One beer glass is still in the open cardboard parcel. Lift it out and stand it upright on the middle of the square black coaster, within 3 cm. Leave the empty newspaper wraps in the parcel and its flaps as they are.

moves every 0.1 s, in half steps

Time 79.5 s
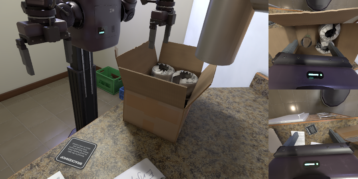C532 R447559368500600500559500581110e387480416 L533552422500600500559500580110e511472505

R499498503 L499498503
R506496506500494500500 L500498507
R518492510499486498500 L500500512
R533488515500476496500 L502500522
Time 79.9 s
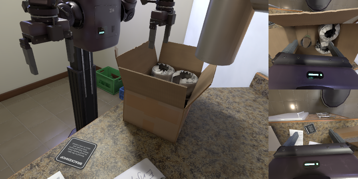C532 R448559368501600500555499584110e388480415 L533552423500600500559500580110e511471505

R543486520501466494500 L506498536
R553484524500454493500 L508496550
R555482524498446494500e517502478 L510498560
R557482523497438492500 L510498565
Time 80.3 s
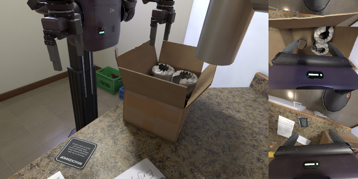C532 R461555373506600501519498598110e391479413 L535552434500600500559500580110e512468514

R557484523498434489500e516506476 L511500562
R554484522497432488500e514508477 L507500552
R553484521495432489500e517506482 L504498540
R551484520493432488500e518506479 L503498524
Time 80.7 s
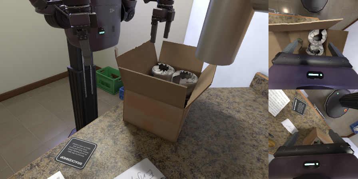C532 R473552377512599503467501594110e394480409 L537552444500600500559500580110e512465523

R549484521493432488500e515504483
R548484520493432488500e517504482
R547484518490432488500e517504482 L498500504
R545484519490434488500e516502485
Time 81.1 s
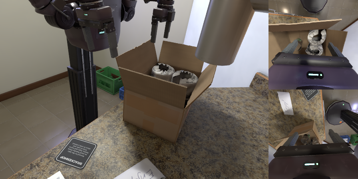C532 R484549380519598505425512565110e397481406 L537552444500600500559500580110e512465524

R544484522488434489500e517506482
R546484521487432487500
R545486519486434485500
R545488519484434486500
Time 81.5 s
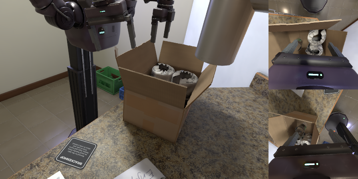C532 R494546384526596506405525518110e401481404 L537552444500600500559500580110e512465524

R543490520484434486500e520500490
R545492519481434486500e520506483
R544494517480436484500
R545496519480436484500
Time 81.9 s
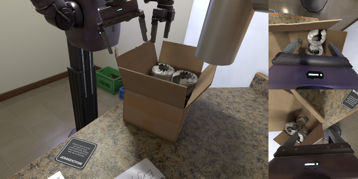C532 R503545387532594508410533473110e404481402 L537552444500600500559500580110e512465524

R546498521479436485500e524502490
R546502521477436486500e527506483
R548508520476436484500e527506483
R551514520476438484500e529510479
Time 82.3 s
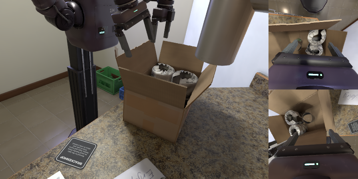C532 R515546391539592509443532424110e409481400 L537552444500600500559500580110e512465524

R552522522476438484500e533508481
R554532522475438483500e538512478
R558542525472438482500e544520472
R558556525473442484500e551528468
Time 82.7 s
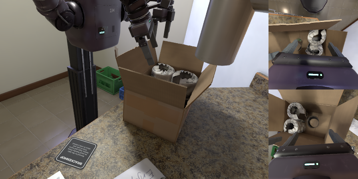C532 R526553395544589511483520404110e417484395 L537552444500600500559500580110e512465524

R558570525473446484500e557534466
R553576524477456486500e557536466
R542576518484468489500e552540470
R530566514489480493500e542536476
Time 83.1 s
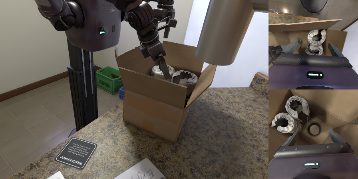C532 R538571399549586512519503402110e428491388 L537552444500600500559500580110e512465524

R518556510493488497500e533528484
R509542506496494498500e522516491
R503530505
R500516504
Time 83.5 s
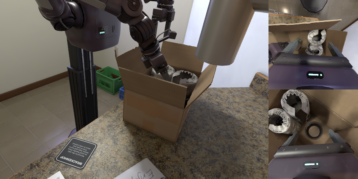C532 R541580400550586512523500403110e433495386 L537552444500600500559500580110e512465524

hold
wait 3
R498498504
R499496506 L500498507
R499496506
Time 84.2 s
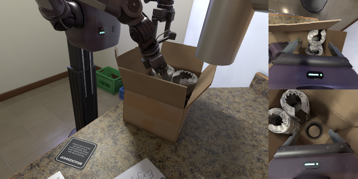C532 R540580400550586512523500403110e433496386 L537552444500600500559500580110e512465524

hold
hold
R499500503 L499498503
R504512502
R511526502
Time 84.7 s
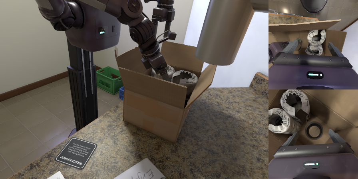C532 R541581401550586512523500403110e434496386 L537552444500600500559500580110e512465524

R517542504
R520550506
R519552507
R516546507
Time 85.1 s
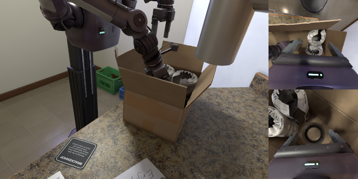C532 R545591401550586512523500403110e442499385 L537552444500600500559500580110e512465524

R511540507
R510532505
R508520505
R503514505
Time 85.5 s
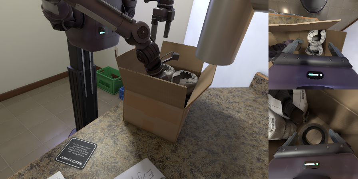C532 R548599402550586512523500403110e446502385 L537552444500600500559500580110e512465524

hold
R499500503
hold
R499498503500498500494
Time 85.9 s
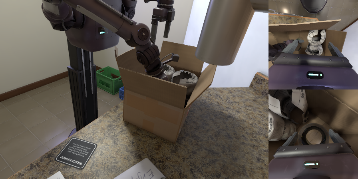C532 R548600402550586512523500403110e447503385 L537552444500600500559500580110e512465524

hold
hold
hold
hold
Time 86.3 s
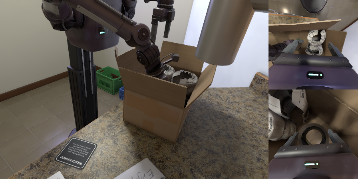C532 R548600402550586512524500403104e447503385 L537552444500600500559500580110e512465524

R499498503499500498494
hold
R499498503500500500494
hold
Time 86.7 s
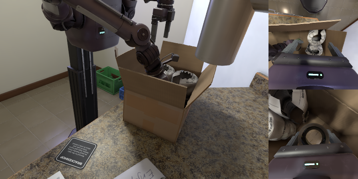C532 R548600402550586512524500403092e447503385 L537552444500600500559500580110e512465524

R499498503500500500494
hold
R498498504500500500494
hold
hold
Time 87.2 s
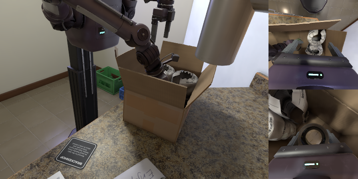C532 R548600402550586512524500403086e447503385 L537552444500600500559500580110e512465524

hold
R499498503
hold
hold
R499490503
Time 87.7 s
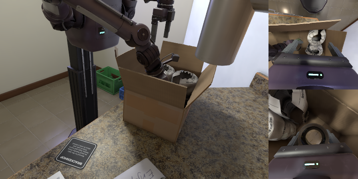C532 R548600402550586512524500403086e447503385 L537552444500600500559500580110e512465524

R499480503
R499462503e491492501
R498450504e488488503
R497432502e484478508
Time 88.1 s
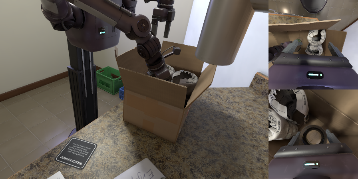C532 R548593402550586512524500403088e444501385 L537552444500600500559500580110e512465524

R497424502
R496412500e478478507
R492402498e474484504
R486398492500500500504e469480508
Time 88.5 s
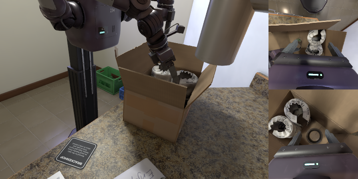C532 R546571401550585512524500403081e438495387 L537552445500600500559500580110e512465524

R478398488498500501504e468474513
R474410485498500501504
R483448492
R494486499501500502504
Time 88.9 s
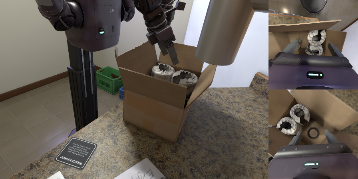C532 R542556398550586512524500403082e430491389 L537552445500600500559500580110e512465524

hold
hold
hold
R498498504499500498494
